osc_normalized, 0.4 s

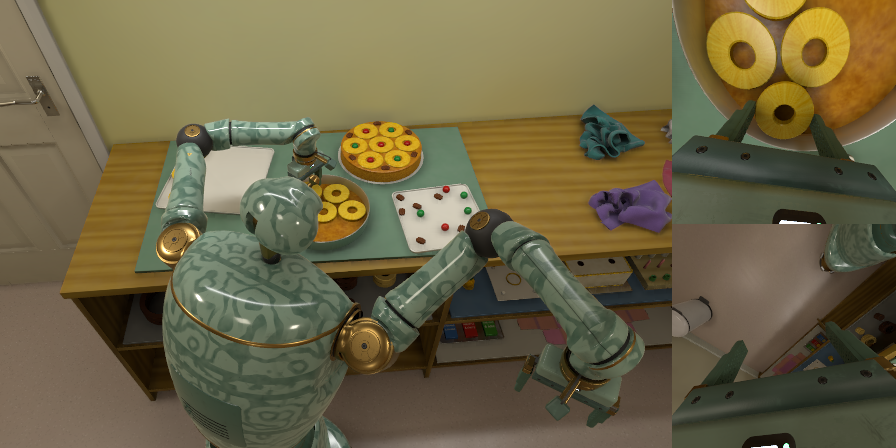R 179 -571 266, 1 0 -100, 0 100 0, 110. L 582 202 59, 0 0 -100, -98 20 0, 77. Base. Camera -276 -423 1078, 57 35 -75, 51 -86 -2

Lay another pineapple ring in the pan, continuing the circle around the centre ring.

[0.000, 0.000, 0.000, 0.000, 0.000, 0.000, -1.00, 0.014, 0.009, -0.025, 0.001, 0.001, -0.004, -0.36, 0.000, 0.000, 0.000]
